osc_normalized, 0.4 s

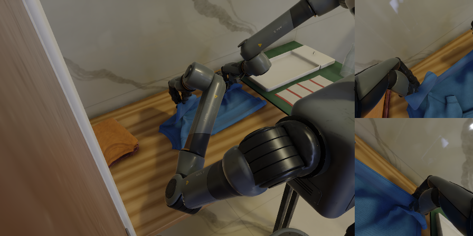R 640 -92 54, 25 2 -97, 96 8 25, 0, tips 15 37 124, 24 50 125, 6 51 125, -13 47 121. L 593 145 114, 15 0 -99, -98 -10 -15, 0, tips 13 -37 124, 23 -46 123, 6 -51 126, -13 -47 121. Base. Camera -167 512 766, 69 -30 -66, -48 -87 -10

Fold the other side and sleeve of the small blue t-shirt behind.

[-0.044, -0.004, -0.019, 0.011, -0.156, 0.002, 1.00, 0.000, 0.000, 0.000, 0.000, 0.000, 0.000, 0.000, 0.000, 0.000, 0.000, 0.000, 0.000, -0.148, -0.006, -0.087, 0.010, -0.067, 0.106, 1.00, 0.000, 0.000, 0.000, 0.000, 0.000, 0.000, 0.000, 0.000, 0.000, 0.000, 0.000, 0.000, 0.000, 0.000, 0.000]
